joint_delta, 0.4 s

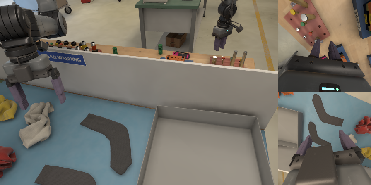R joints 25 -2 -1 92 -6 -103 7, 598 -221 386, 24 0 -97, 0 -100 0, 94. L joints 28 91 -102 99 -16 -8 -70, 124 569 165, 0 0 -100, 32 -95 0, 30. Torso joints 786. Base. Camera 1017 15 727, -75 6 -66, 16 98 -9

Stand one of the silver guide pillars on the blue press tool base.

L521492540383439605571500 B500500500
